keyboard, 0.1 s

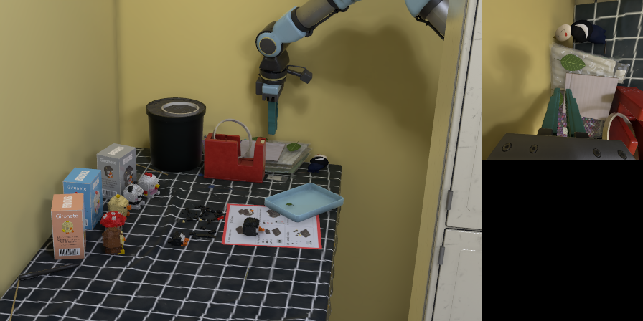R 100 720 1903, 4 98 19, -24 19 -95, 11. Camera 801, 1 39 92, 100 -3 0

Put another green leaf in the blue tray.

> d1 f7 w5
